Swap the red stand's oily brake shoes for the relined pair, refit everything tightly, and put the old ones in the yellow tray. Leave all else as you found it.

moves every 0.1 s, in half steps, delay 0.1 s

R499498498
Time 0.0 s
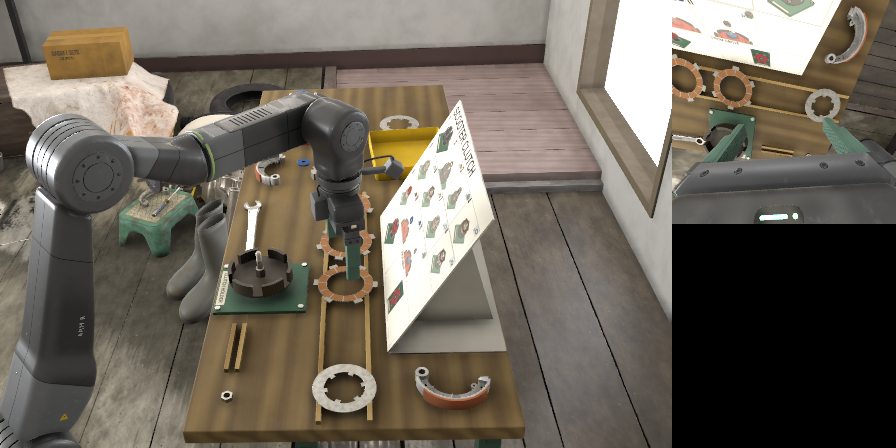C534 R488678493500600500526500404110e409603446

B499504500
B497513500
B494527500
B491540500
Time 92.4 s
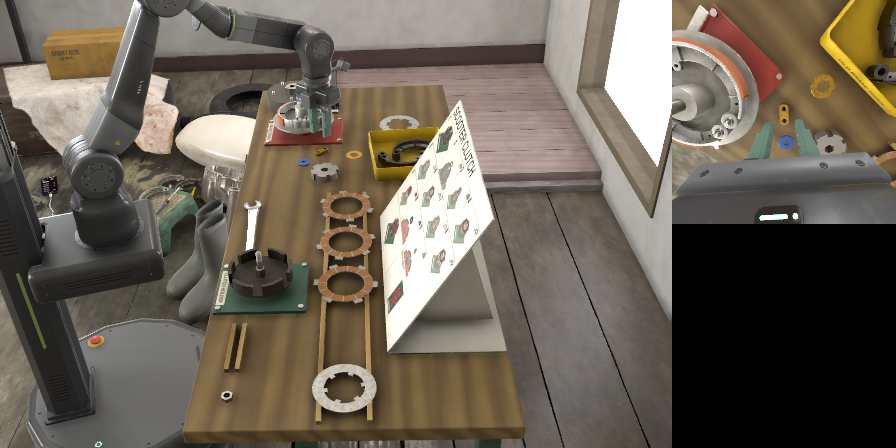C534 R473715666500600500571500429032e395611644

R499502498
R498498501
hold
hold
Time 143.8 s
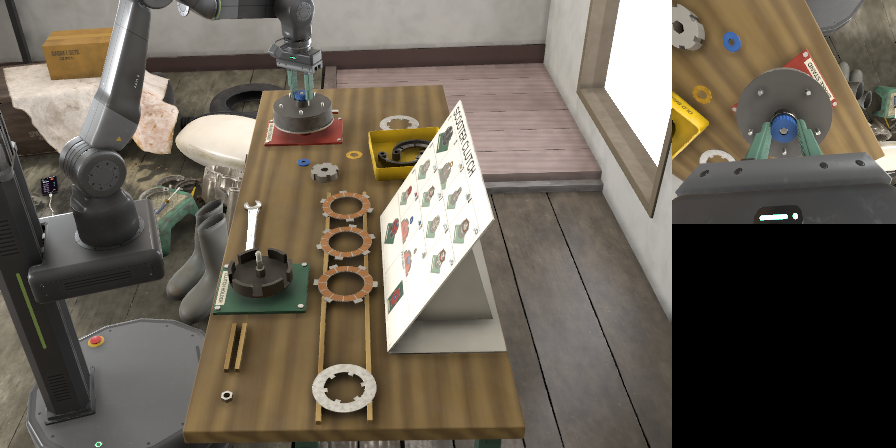C534 R461700694500600500417500556035e385608652

hold
R499498498500506500529
hold
R499498498500504500500
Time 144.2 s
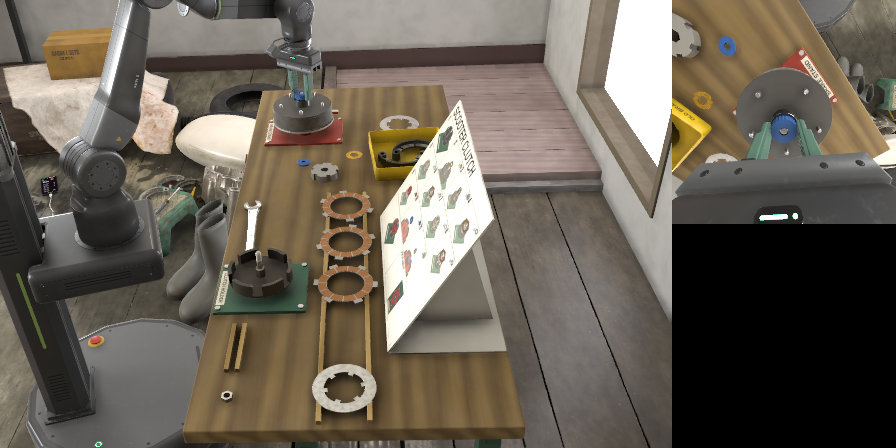C534 R461700694500600500419500559048e385608652

hold
R496496497
R496482497
R496464497
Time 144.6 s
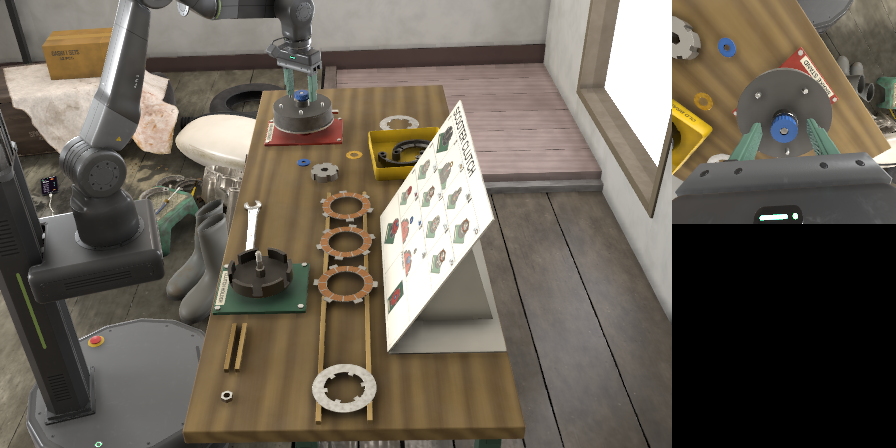C534 R461698694500600500420500560064e385608652

R495442496
R489424492
R482416487
R476422483
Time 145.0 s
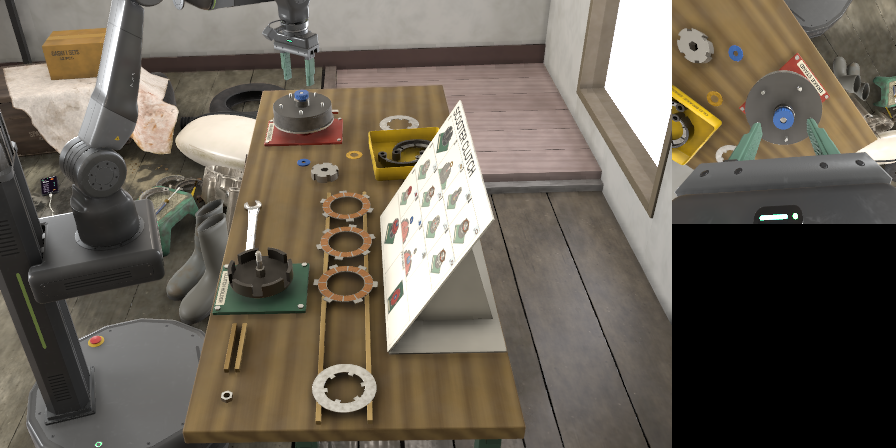C534 R459684693500600500420500560064e380605648

R475440481
R477460485
R486482489
hold
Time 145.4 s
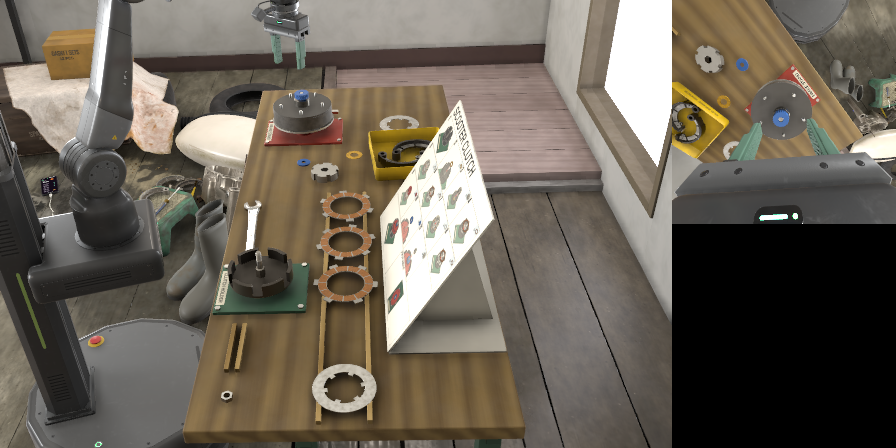C534 R455675690500600500420500560064e376602645

R499500498
hold
hold
hold
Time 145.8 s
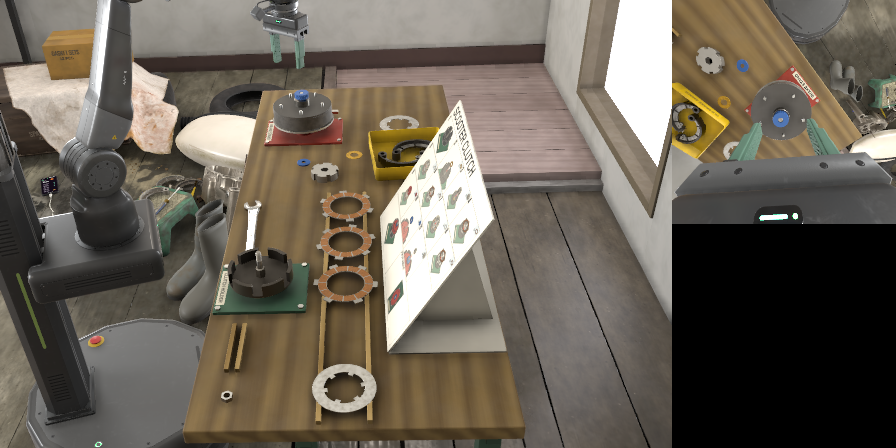C534 R455675690500600500420500560064e375602644

hold
R497500499
hold
hold
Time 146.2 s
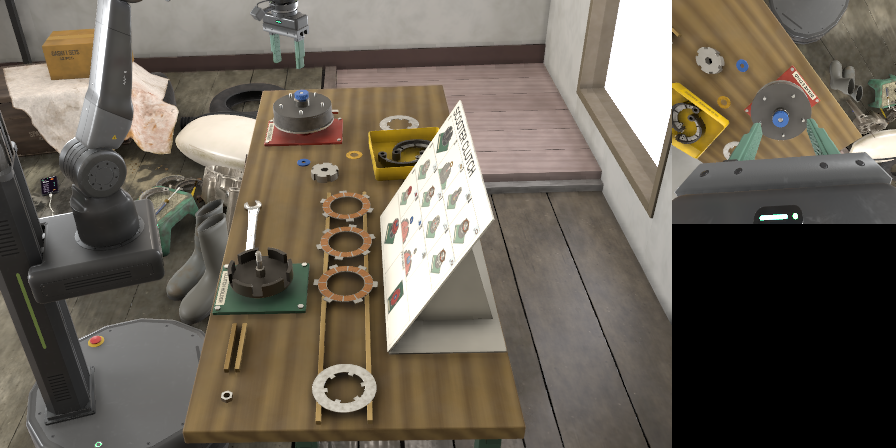C534 R455675690500600500420500560064e375602644

hold
hold
hold
hold
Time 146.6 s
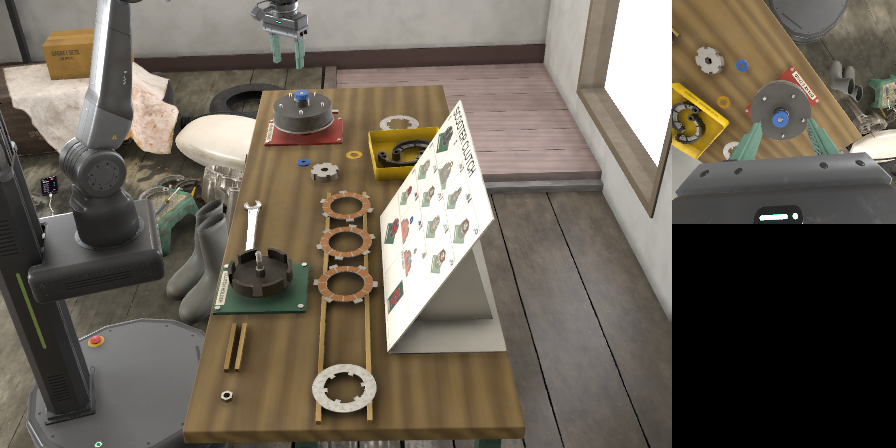C534 R455675690500600500420500560064e375602644

done
